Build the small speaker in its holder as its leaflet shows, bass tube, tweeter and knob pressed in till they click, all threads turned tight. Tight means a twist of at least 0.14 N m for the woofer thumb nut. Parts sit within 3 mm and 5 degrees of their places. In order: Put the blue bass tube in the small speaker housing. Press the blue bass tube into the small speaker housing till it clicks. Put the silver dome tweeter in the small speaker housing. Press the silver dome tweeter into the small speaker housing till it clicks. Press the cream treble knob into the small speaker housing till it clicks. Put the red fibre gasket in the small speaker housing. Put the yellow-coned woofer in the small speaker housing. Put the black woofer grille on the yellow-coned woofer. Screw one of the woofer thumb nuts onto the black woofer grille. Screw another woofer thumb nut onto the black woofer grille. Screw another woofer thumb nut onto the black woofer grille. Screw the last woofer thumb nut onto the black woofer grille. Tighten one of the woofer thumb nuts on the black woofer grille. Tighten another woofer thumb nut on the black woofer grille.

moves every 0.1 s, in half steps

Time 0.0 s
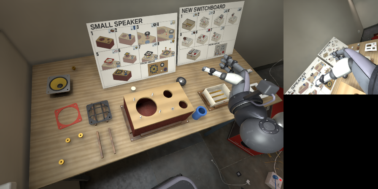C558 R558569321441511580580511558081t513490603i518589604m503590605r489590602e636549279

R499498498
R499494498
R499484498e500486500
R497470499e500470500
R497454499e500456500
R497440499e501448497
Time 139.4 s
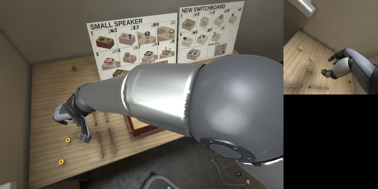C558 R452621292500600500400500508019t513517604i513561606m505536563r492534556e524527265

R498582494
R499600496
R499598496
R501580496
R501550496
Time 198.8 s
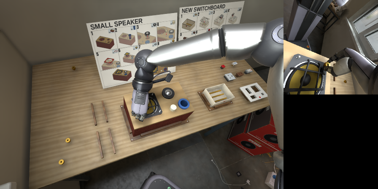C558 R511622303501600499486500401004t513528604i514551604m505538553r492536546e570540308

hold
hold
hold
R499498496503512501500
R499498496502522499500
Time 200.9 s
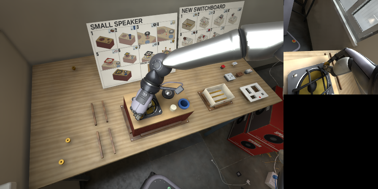C558 R511622303501600500441500420003t515529604i513551604m505538552r492536546e580537307

R498496494500522500500
R497496497501512502500
hold
hold
hold
R497496497500512500500
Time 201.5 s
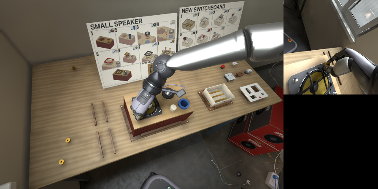C558 R511622303500600500435500424003t513529604i513551604m505538552r492536546e582537307

R497496497500522500500
R497496497500530500500
R497496497500532500500
R495496498500532500500
R495496498502530499500
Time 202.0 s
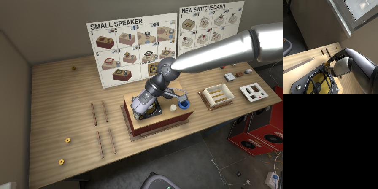C558 R511622303501600499422500437003t510529603i514551604m505538552r492536546e585534306

R495496498503522501500
hold
hold
R494496500500502500500
hold
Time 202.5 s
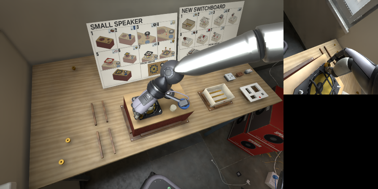C558 R511622303500600500416500445003t508529603i514551604m505538552r492536546e586533305

Rt512540474
R494496500500504500500
R494496500500512500500
R494496502503518501500t513540473
R494496502503522501500
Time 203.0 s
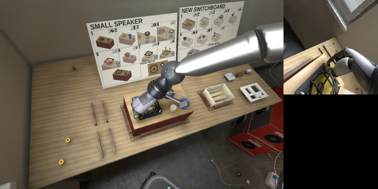C558 R511622303500600499413500451003t508529603i514551604m505538552r492536546e586532305

R494496502503520501500
R494496502500514500500
hold
hold
Rt515541472
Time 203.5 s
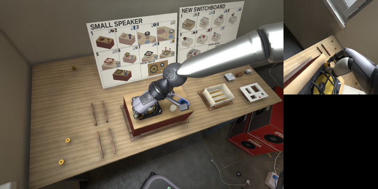C558 R511622303500600499410500457003t507529603i515551604m505538552r492536546e586531304

hold
R494496502503502501500
R492496503503508501500
R492496503503516501500
R493496505502522499500
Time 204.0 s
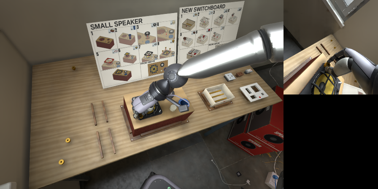C558 R511622303500600499408500462003t508529603i515551604m505538552r492536546e586530303

R493496505502524499500t516541472
R493496505502518499500
Ri508463474
hold
hold
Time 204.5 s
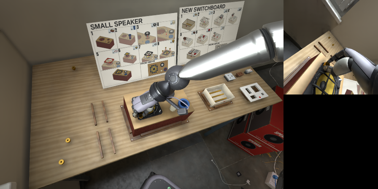C558 R511622303501600500405501470004t514528604i514551604m505538552r492536546e585528302

hold
R496496499501510502500
R496496499501516502500
R495496498500522500500
R496496499500524500500
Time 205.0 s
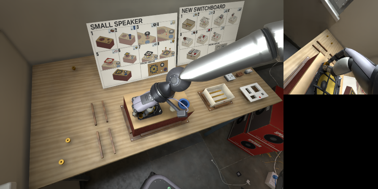C558 R511622303500600499403500478004t516528604i513551604m505538552r492536546e585527301

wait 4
R497500499500500500500
Rt507542472
hold
R497498499
Rt508538478i508467480
Rt503517494i502484494
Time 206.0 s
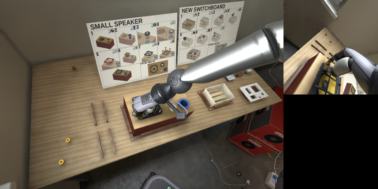C558 R511622303500600499402500483004t514528604i513551604m505538552r492536546e584525301

Rt500499500i500501500
Rt500499500i500502500
Rt500498499i500503500
Rt501498499i500504500
Rt500493499i500507500m500499504r500499503
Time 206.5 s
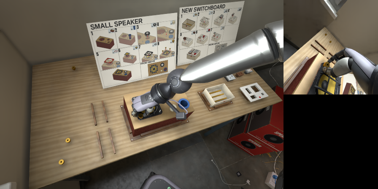C558 R510622303500600499401500483010t514524604i513554604m505538552r492536546e584525301

Rt500494500i500505500m500500505r500499504
Rt499497501i500501501m500500505r500500506
Ri500499501m500500505r500499505
Rm500500504r500499504
Rm500500502r500499503
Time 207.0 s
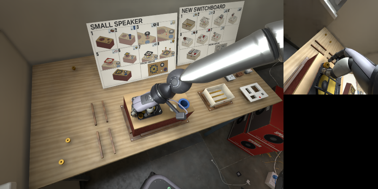C558 R510622303500600499401500483015t514520605i513558605m506537560r492534553e584525301

Rt498500500m500500502
Ri500501500
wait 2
R501498497500502500500t498499500
R502498495
hold
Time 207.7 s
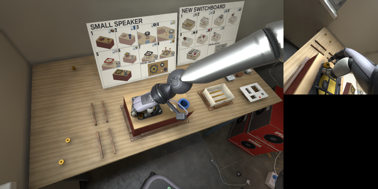C558 R511622303500600499401500484015t512521604i513559606m506537562r492534555e584525300

Rt498499500
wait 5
R497498499t500498501
hold
Rt500498500
R497500499
Rt500499500
hold
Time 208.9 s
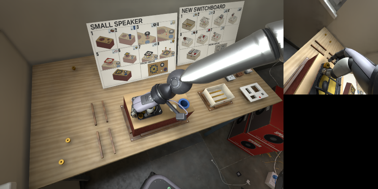C558 R510622303500600499401500484016t512519605i513559606m506537562r492534555e584525300

hold
Rt500506500i499495500
hold
Rt500506500i500494500
Rt500506500i501494500
Rt500501500i501494500
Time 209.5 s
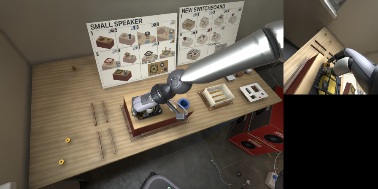C558 R511622303500600499401500484007t512525605i513552606m506537562r492534555e584525300

Rt501509497i501492497
Rt503527488i504475488m500500498r500500498
Rt506541476i508464475m500500497
Rt508544471i509461471r500500497
Rm500500497
Rr500500498
Rm500500497r500500498
Rt508542472r500500498
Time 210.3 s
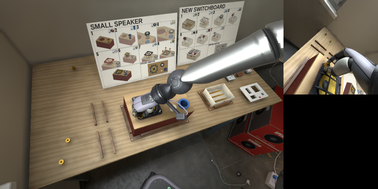C558 R511622303500600499401500484004t512528604i513551605m506537557r492534551e584525300

hold
R497498499502502499500m500500498r500500498
R497498499503508501500
R497498499504516501500
R497498497503522501500t509542472m500501498r500501499
R497498499502524499500
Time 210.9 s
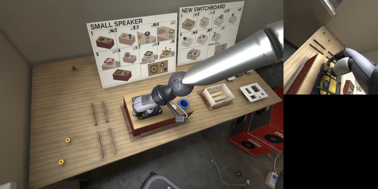C558 R511622303500600500400500491004t510528604i514550605m506537554r492534548e583523299

hold
Rr500501499
R497496499500504500500
hold
hold
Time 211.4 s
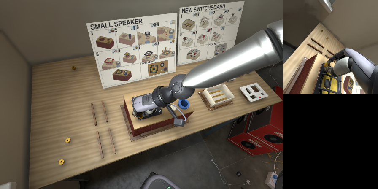C558 R511622303500600500400500498004t509528604i514550605m506538553r492536547e582522298

R497498499500508500500
R497498499502516499500
R497498499502522499500t512542472i509461471
R498498501502522499500
R498498501500518500500
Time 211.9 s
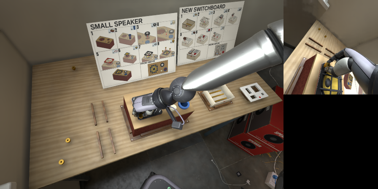C558 R511622303500600501400500508004t508528604i514550605m506538553r492536547e579520297

Rt514542471
hold
hold
hold
R498496501500508500500t516542471
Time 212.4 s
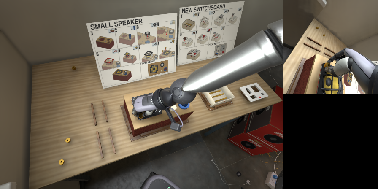C558 R511622303500600500401500512003t508528604i514550605m506538553r492536547e579519296

R498496501500516500500
R498496501502522499500
R498498501502522499500
R498498501502518499500
Rt516542471i510462473
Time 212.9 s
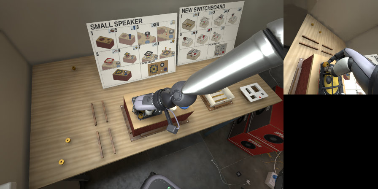C558 R511622304500600501403500525003t510528604i514550605m506538553r492536547e576517294

hold
hold
hold
Rt507539473i509465473
R496498484t506532478i507471477
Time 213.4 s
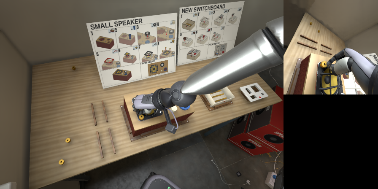C558 R510622305500600502404499526000t509546597i516536600m506538553r492536547e575516293

R502498495500500500500t509528481i507472479
R507498495t509519487i505480484
Rt509518488
hold
hold
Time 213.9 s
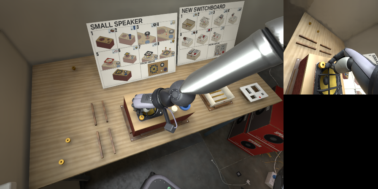C558 R509621305499600502404499527000t509551595i516532598m505539553r492536547e575517294

Rt508515490
hold
Rt505512493i504485487m500499500
Rt502499501i502498497m500499501r500499502
Rt502480509i498520507m500498504r500498505
Rt501470510i497531508m500496506r500498506
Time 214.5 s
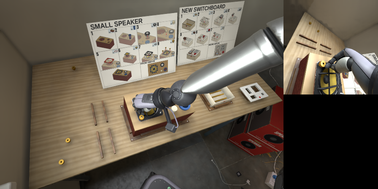C558 R511621305499600502404499527000t508548597i517531596m505539555r492535549e575517294

Rt502472509i497533508m500498505r500499505
Rt501475507i497534507m500499504r500500504
Rt502478506i497534506m500499503
Rt502493501i499509501m500500502
Rt502498500i500494501
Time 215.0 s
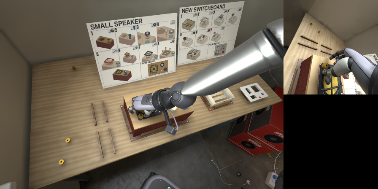C558 R510621304500600502403499526022t510519606i513571604m505536562r492534555e575517293

Rt502500499i500489500
Ri500492500
Rt501500499i500496500
Rt501500499
hold
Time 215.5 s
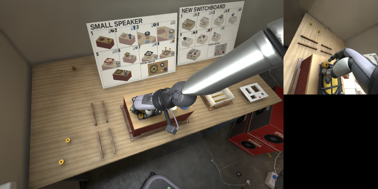C558 R510621304500600501404499526016t512520604i513559605m505537562r492534555e575517294

hold
Ri499499500
hold
R500500494
R498500490497498499500
R498500490
hold
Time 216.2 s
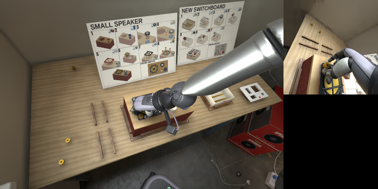C558 R510622303500600500403500526016t512520604i512559605m505537562r492534555e575517294

R499500496500500500500
hold
hold
R501498497
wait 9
R499500496
hold
hold
hold
R501498497t500508500i500493500
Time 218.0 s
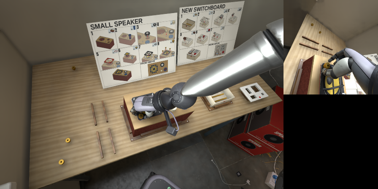C558 R510622303500600500403500526015t512520604i512559605m505537562r492534555e575517294

Rt501504499i501496499
Rt502519494i503482494m500500498r500500498
Rt500501500i500496500m500500501r500501500
Rt500501500i500500501m500500501r500500501
Rt502518494i503484494m500500499r500500499
Rt505535482i507469481m500500497r500500497
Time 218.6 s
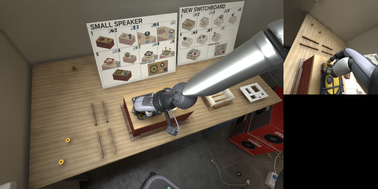C558 R511622303500600500403500526005t513527604i514551604m505537561r492534555e575517294

Rt506539476i507464475
Rm500500497r500500498
Rt506540475i508464475r500500498
Rm500500497r500500498
Rr500500498
hold
Rt507540474m500500498r500500498
R497498499500502500500
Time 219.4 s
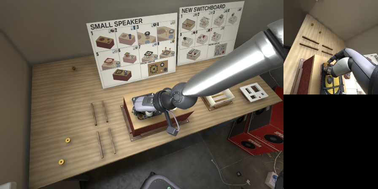C558 R511622302500600500403500526004t512528603i514551604m506537555r492534549e575517294

R497498499500508500500
R497498499500516500500m500500498r500501498
R497498499500520500500
R499498498500522500500
R500500500500516500500
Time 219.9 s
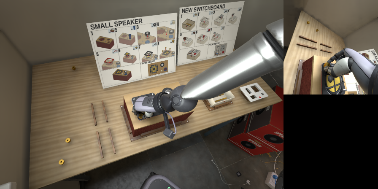C558 R511622302500600500407500536003t511528603i514550604m506537553r492535547e573515292

hold
hold
hold
R498498501
hold
R499498503
hold
Rt510539474m500501500r500501500
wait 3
R499498503
hold
hold
